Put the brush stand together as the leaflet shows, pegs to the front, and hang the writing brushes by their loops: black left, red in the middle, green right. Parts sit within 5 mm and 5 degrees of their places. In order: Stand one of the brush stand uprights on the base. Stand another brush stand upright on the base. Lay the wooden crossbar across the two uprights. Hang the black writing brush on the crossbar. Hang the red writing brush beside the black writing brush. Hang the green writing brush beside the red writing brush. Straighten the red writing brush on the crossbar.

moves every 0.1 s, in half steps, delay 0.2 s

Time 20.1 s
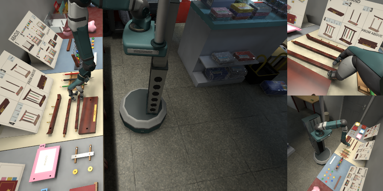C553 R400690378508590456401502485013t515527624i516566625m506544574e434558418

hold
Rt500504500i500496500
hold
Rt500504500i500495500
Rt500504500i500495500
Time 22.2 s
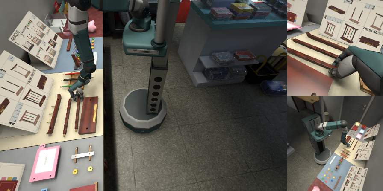C553 R400692378508590456401502485002t516534624i516558625m506544565e434559417

hold
hold
Rt502517494
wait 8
R500476500501498502500
R500452497503496503500
R504434492505488509500
R506432485509480514500
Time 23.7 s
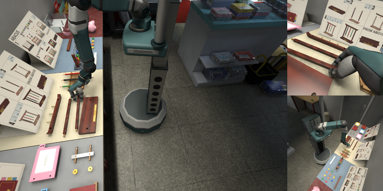C553 R400689378508590457401501484003t516534624i516558625m506545562e436554418

R506434479511474519500
R509442477512472521500
R512448477514470523500
R511450475512470524500
R511448475512472524500
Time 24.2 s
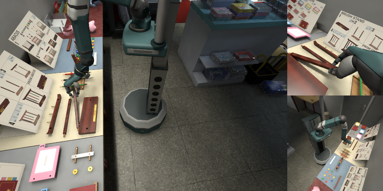C553 R401673374502594466407489464003t517534624i516558625m507545562e442541420

R514448476512472524500
R514448476512472524500
R514450476512472524500
R514450476513472525500
R514448476513472525500
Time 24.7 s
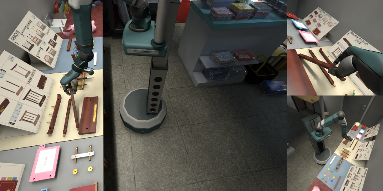C553 R403660369488596476423476441003t518534624i516558625m507545562e449532422

R515448477513472525500
R516450476513472525500
R515450477512474527500
R515450477512474527500
R515450477512474527500
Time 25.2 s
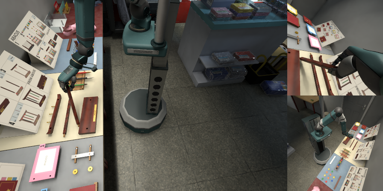C553 R405647364471594482447469421003t518534624i516558625m507545562e457524425

R515450477512474527500
R511452473510474528500
R506454469511476529500
R501458463511476529500
R498460457511476529500
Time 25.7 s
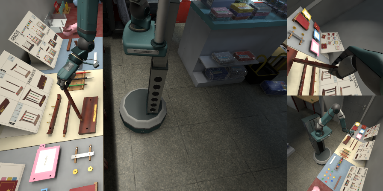C553 R407634358452586484474468409003t516534624i516558626m507545562e464519428

R492464450510478531500
R487468443510478531500
R482472432511478532500
R477476423511478532500
R473478418511480532500
